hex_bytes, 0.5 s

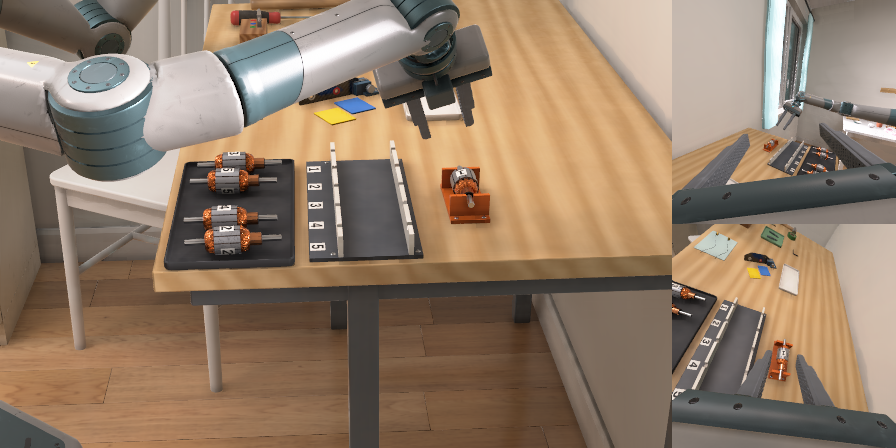R 128 518 1318, 19 73 66, 96 -28 4, 44. L -120 336 1767, 47 7 -88, -85 -23 -48, 128. Camera 660, -1 45 89, 100 2 0

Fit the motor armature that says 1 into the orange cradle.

done
